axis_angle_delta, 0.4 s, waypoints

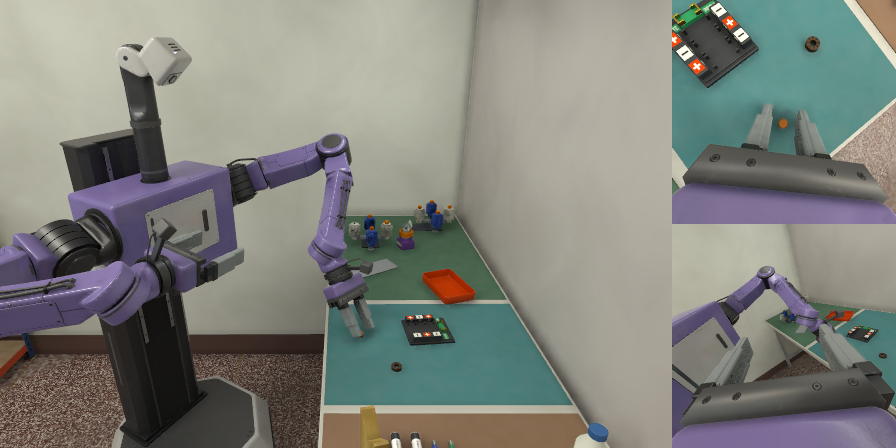R 363 -120 307, -3 100 -7, 99 2 -12, 94. L 534 140 26, 54 -14 -83, -25 -97 0, 33. Camera 948 -638 667, -49 78 -39, 85 52 -1

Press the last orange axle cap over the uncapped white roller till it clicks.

right position: 0.0 0.0 0.0
left position: 0.0 0.0 -0.7
